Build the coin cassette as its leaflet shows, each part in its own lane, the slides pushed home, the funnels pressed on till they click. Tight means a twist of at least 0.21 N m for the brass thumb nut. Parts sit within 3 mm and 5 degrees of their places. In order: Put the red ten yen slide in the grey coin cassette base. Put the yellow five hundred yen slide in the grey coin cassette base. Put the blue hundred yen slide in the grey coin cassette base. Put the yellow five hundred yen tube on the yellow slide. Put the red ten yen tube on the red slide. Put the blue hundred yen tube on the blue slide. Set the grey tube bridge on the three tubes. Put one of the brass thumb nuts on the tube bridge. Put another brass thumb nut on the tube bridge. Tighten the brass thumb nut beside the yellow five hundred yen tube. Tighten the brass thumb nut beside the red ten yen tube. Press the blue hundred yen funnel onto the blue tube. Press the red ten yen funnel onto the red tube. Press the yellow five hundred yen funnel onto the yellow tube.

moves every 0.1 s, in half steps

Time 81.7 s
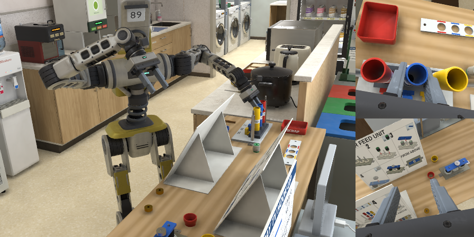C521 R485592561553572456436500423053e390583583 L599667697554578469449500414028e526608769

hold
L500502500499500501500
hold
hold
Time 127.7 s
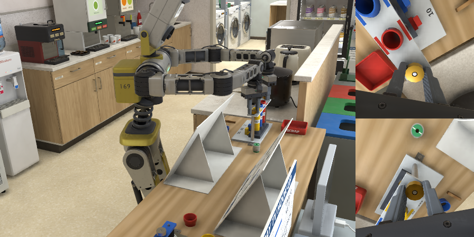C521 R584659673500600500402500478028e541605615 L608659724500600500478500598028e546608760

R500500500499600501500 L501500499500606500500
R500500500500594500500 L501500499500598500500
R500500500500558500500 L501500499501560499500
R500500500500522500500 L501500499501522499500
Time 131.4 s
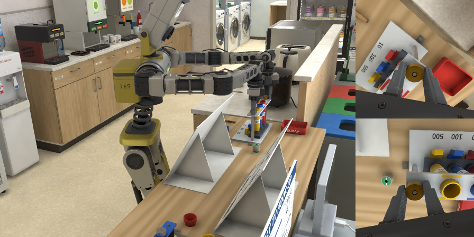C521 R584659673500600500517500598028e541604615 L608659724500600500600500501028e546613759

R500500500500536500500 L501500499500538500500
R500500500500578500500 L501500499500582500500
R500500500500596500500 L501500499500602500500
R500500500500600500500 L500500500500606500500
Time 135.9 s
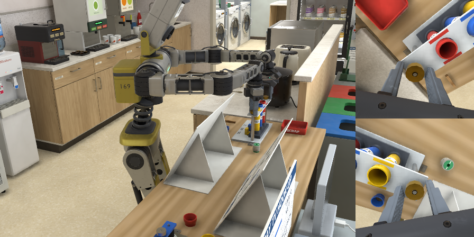C521 R584659673500600500526500403038e541605615 L608660724500600500405500468037e546610759

R500500500501400499500 L500500500500394500500
R501500499500400500500 L500500500500396500500
R500500500500400500500 L500500500500396500500
R500500500500400500500 L500500500500396500500
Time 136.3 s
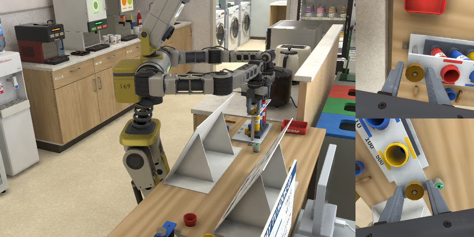C521 R584659673500600500580500440038e541605615 L608660724500600500447500415037e546610759

R500500500500400500500 L500500500500396500500
R500500500500400500500 L500500500500396500500
R500500500500400500500 L500502500500396500500
R500500500500400500500 L500502500500396500500
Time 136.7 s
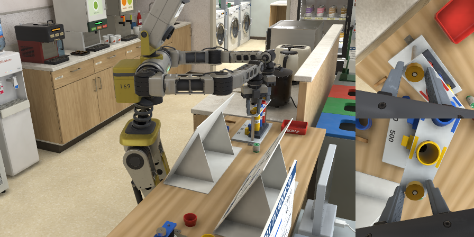C521 R584659673500600500598500519038e541605615 L609660724500600500532500405037e546611759

R500500500500400500500 L500500500500396500500
R500500500500400500500 L500498500500396500500
R500500500500400500500 L500500500500396500500
R500500500500400500500 L499500499500396500500
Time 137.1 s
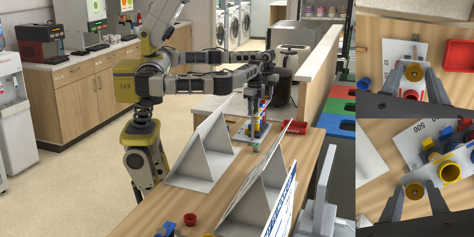C521 R584659673500600500559500581038e541605615 L609660724500600500589500455037e546612759

R500500500500406500462 L499500499500402500462
R500500500500440500500 L500500500500436500500
R500500500500482500500 L500500500500482500500
R500500500500536500500 L500500500500538500500
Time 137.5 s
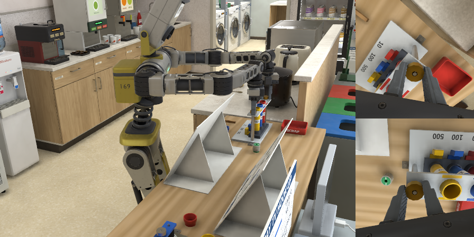C521 R584659673500600500518500598027e541605615 L608660723500600500600500500027e546613759

R500500500500578500500 L500500500500582500500
R500500500500598500500 L500500500500600500500
R500500500500600500500 L500500500500604500500
R500500500500600500500 L500500500500604500500
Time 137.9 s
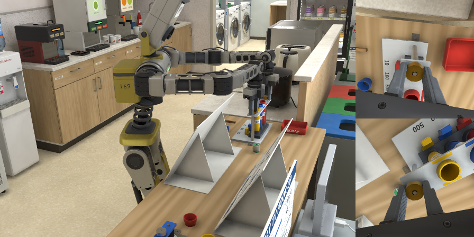C521 R584660673500600500568500574027e541605615 L608660723500600500584500445027e546612759

R500500500500600500500 L500500500500604500500
R500500500500600500500 L500500500500606500500
R500500500500600500500 L500500500500606500500
R500500500500600500500 L500500500501604499500
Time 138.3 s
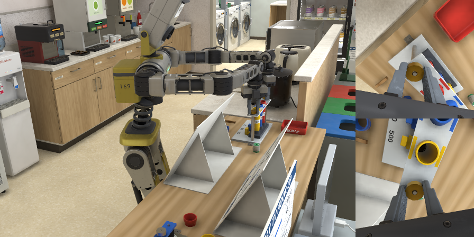C521 R584660673500600500600500499027e541605615 L608660724500600500510500401027e546611759

R500500500500600500500 L501500499501604499500
R500500500500600500500 L501500499500604500500
R500500500500600500500 L501500499500604500500
R500500500500600500500 L501500499500604500500
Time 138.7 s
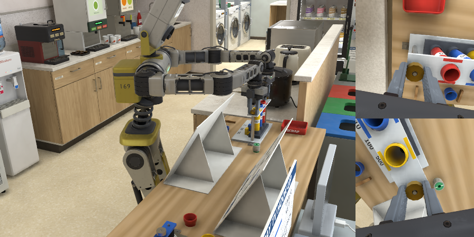C521 R584660673500600500572500431027e541605615 L608660724500600500438500422027e546610760

R500500500500600500500 L501500499500604500500
R500500500500600500500 L501500499500606500500
R500500500500600500500 L501500499500606500500
R500500500500602500500 L501500499500604500500
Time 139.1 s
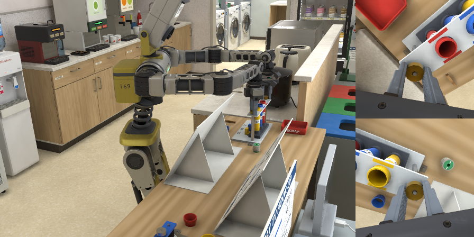C521 R584660673500600500506500400027e541605615 L608660724500600500401500489027e546609760

R500500500500602500500 L501500499500604500500
R500500500500600500500 L501500499501604499500
R500500500500600500500 L501500499501604499500
R500500500500600500500 L501500499500604500500
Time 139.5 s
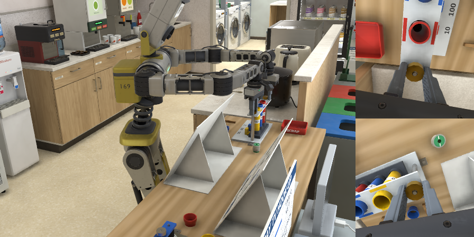C521 R584660673500600500436500423027e541605615 L608660724500600500421500562027e546609760

R500500500500600500500 L500500500500606500500
R500500500500600500500 L500500500500606500500
R500500500500600500500 L500500500500604500500
R500500500500600500500 L500500500500604500500
